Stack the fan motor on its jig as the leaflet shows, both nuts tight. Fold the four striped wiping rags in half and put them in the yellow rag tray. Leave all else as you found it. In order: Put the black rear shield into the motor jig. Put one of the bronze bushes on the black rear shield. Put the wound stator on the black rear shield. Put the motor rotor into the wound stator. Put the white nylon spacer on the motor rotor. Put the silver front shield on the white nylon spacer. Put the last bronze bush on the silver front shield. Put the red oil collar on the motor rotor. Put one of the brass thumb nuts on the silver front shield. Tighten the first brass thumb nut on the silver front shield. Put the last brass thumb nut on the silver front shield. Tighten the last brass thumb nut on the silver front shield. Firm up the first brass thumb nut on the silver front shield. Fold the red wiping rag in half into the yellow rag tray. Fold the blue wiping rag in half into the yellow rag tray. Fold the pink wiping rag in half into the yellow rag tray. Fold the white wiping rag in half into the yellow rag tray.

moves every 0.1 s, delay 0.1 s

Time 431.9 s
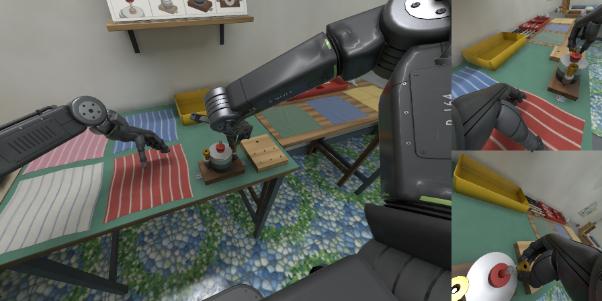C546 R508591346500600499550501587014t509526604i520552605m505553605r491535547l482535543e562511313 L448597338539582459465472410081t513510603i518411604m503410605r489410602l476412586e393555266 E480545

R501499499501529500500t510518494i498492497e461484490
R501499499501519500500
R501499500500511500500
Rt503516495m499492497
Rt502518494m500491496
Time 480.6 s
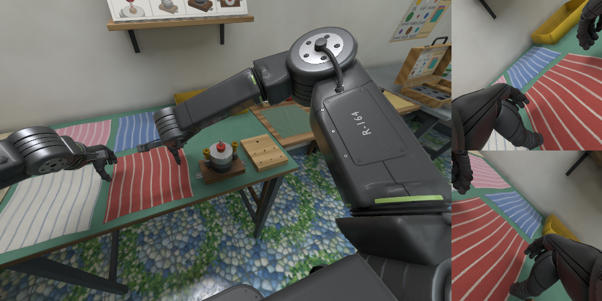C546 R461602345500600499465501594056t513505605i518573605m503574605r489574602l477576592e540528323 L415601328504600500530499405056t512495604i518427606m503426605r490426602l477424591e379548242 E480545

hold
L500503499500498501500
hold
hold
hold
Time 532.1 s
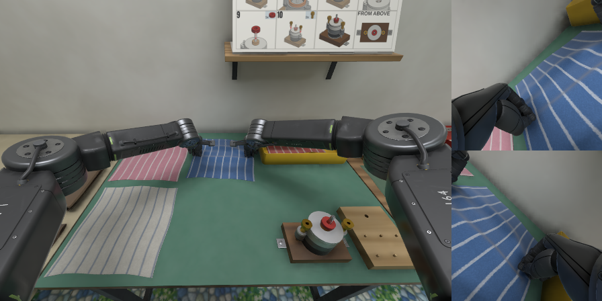C541 R523616379500600502499498600000t511541603i518538604m503541606r490538602l476540592e576547306 L474616380500600502501502400000t510463601i517465603m502459604r490462602l476460592e420557304 E500540

hold
Lt506482491
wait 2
R501495498m501490495 L501494500i498511494
R501490497t504512495i499497499m500501499r498510503l497508502 L502488500499500500500t504493498i499500500m500497501r498491503l497493502
R501484496499500500500t502481504i501522505m499524503r497530504l496525502 L502482499t502519505i501476505m499475503r498470504l495475502
R500482496t502457502i501542502m498540500r500543501l498537499 L501480498t502536505i501456503m500460501r499458501l500462498
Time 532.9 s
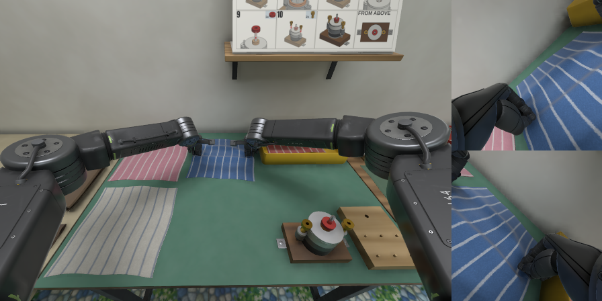C541 R523615379500600502499498600000t510541603i518539605m503543606r489543604l475543593e576547305 L473615380500600502501502400000t510463601i517463604m504457605r489458604l475456593e420557303 E500540

R500485496t502454501m499537499r500535498l502533496 L500484498t502541503i502457501m500466500r499464498l502467495
Ri499529497m501523497r502518497l503520495 L500490499t501530499i500470498r502479496l503480495
Ri499515497m502510498r502509497l502510496 Lm500490498r502491497l502489496
Rl502506497 Lm500495499l502494497
Rr501503499
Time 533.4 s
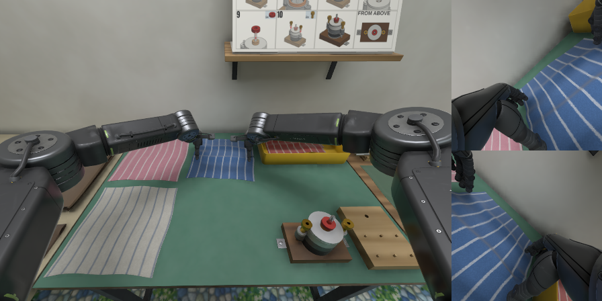C541 R523611378500600501499499600074t512495604i518580607m503584606r489583603l475581589e577544305 L474610380500600501501501400075t512505605i518416606m503418606r489416602l475417589e419555303 E500540

hold
hold
R500502499 L500502499
R500505498 L500505500
R500507498 L500508500
R500508498 L500509500
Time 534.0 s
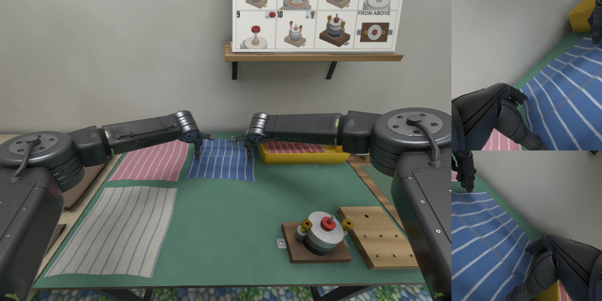C541 R523611378500600501499499600076t512494604i518582606m503585606r490585602l477584588e577544305 L474611380500600501501501400077t512506604i518416606m503416605r490415602l477417588e420555303 E500540

R500509498 L500510500
R500509498501500500500 L500510500
R500509498 L500510501501500500500
R499509498 L500509501
L500506500
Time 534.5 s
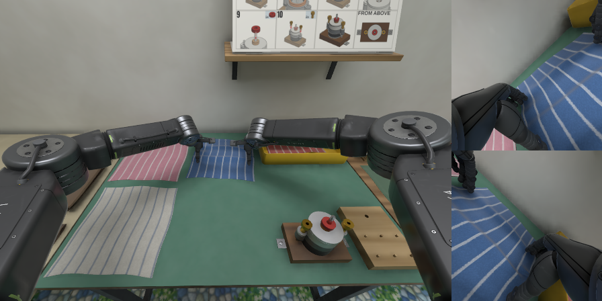C541 R523615377500600502499498600076t512494604i518582606m503585606r490585602l477584588e577546305 L474615381500600501501501400077t512506604i518416606m503416605r490415602l477417588e420557304 E500540

R500503498
hold
Lt501500500
R500500499t501499501
hold
Rt501503500m500498499r500497500l500497501 Lt501497500i500501500m500502500r500503500l500503502
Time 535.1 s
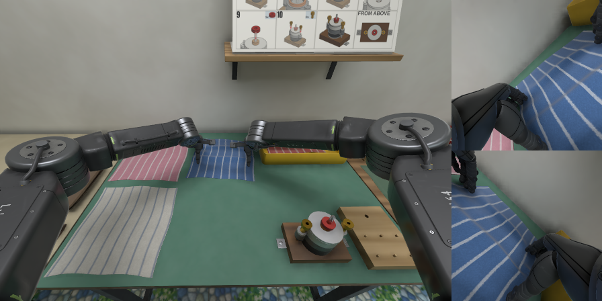C541 R523616377500600502499498600076t512495604i518582606m503585606r490585602l477584588e577547305 L474616381500600502501502400078t512506604i518416606m503416605r490415602l477417588e421558304 E500540

Rt500509500i500497499m500493500r500492500l500493503 Lt500491500i500507500m500508500r500509500l500508503
Rt500510500i500494499m500489500r500488500l500489503 Lt500488500i500511500m500512500r500512500l500511503
Rt500511500m500488500r500488500l500494502 Lt500487500i500510499m500512500r500512500
Rt500510500i500492499m500490500r500495500l500495500 Lt500493500i500509499m500510500r500505500
Rt500504500i500497500m500495500r500495500l499499499 Lt500494500i500503500m500505500r500504500
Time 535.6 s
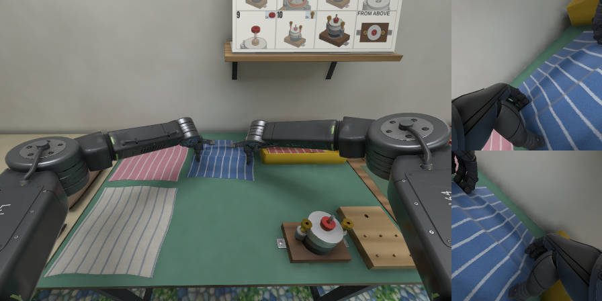C541 R523616377500600502499498600060t512503605i518576606m503574605r490572602l478571593e577547305 L474616381500600502501502400057t512496604i518427605m504426605r490428602l477428592e421558304 E500540

Rt500504500i500496500m500497500l499501499 Lt500497500m500501500r500504500l500502500
Rt500504500i500496500m500498500l499502498 Lt501492500i500502500m500501499r500505500l500503500
Lt501487500i500505500m500503500
Rt500505500 Lt501487500i500506500
Lt501487500i500505500m500503500r500502500l500502500
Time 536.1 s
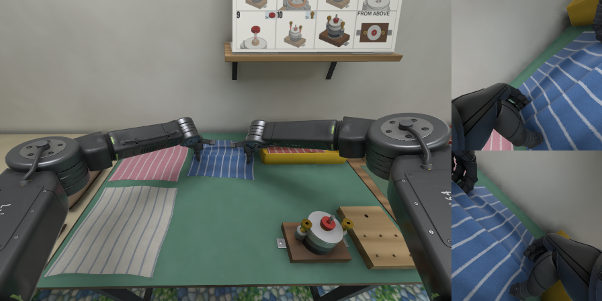C541 R523616377500600502499498600052t512505605i518569605m503569606r490569602l477570592e577547306 L474616381500600502501502400048t512491604i518432605m504430605r490433602l477432592e421558304 E500540

Ri500498500m500498500r500496500l500497500 L500501500t501489499i500505500m500504500r500504500l500504500
Rt501508500i500496500m500497500r500494500l500494500 Lt500493499r500505500l500505500
Rt501512499i500494499m500496499 Lm500504500r500505500l500505500
Rt501512499i500494499m500496499r500496500l500496500 Lt500497500m500503500r500505500l500504500
Rm500496499r500496500l500496500 Lm500503500l500503500
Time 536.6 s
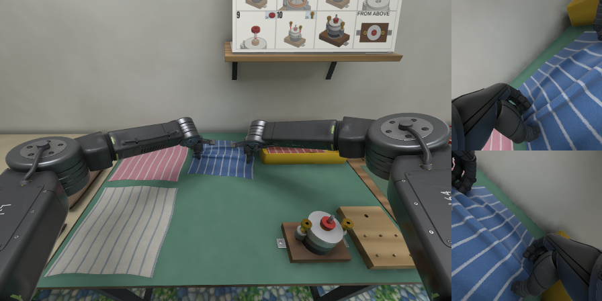C541 R523616377500600502499498600042t512511604i517564605m503566605r490564602l477565591e576547306 L474616381500600502501502400035t513484604i518438605m504434605r490439602l477437592e421558304 E500540

Rt500497500i500505500m500503500r500506500l501504500 Lt500498500l500502500
Rt500494501i500507501 Li500501500m500502500r500502500l500502500
Rt500493501 Lt500499500
Rt500493501l500503500
Rl499503500 Ll500501500
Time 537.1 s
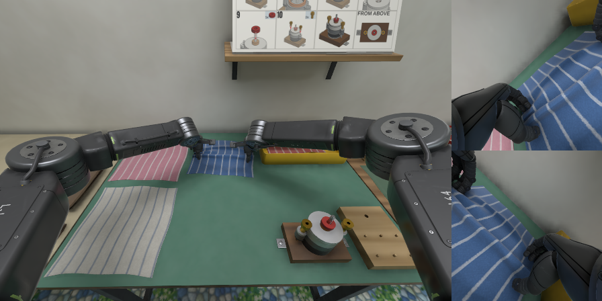C541 R523616378500600502499498600043t513512604i518569605m503568605r490569602l478568592e576547305 L474616381500600502501502400034t513484604i518438605m504437605r490443602l477440592e421558304 E500540

R500499499t500494500 L500499499m500501500
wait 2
Lt500498500r500501500l500501500
Li500501500m500501500
Rt500499500
Rt500501500
Rt500503500 Lr500501500l500501500
R500500499 L500500499m500501500
R500501499 L500501500
Li500501500
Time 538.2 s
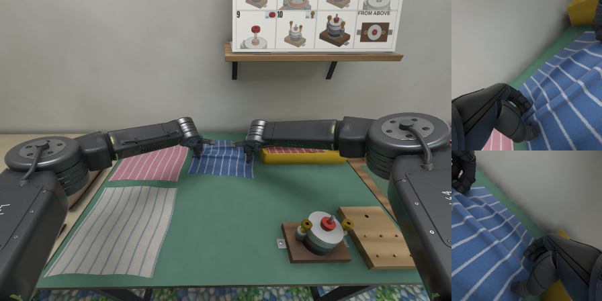C541 R523616377500600502499498600048t513508605i518569606m503568605r490569602l477571592e577547305 L474616381500600502501502400032t513483604i518439605m504438605r490444602l477442592e420558304 E500540

Rt500502500 Lt500498500
R501501499
hold
Rt500502500 Ll500501500
Lr500501500
Rt500502500
Rt500506500i500495500m500496501r500495500l500494500 Lt500492499i500503500m500502500
Rt500505500 Lt501482496i500508498m500505499
Ri500495500m500495500r500495500l500494500 Lt503472491i500514496m500508498
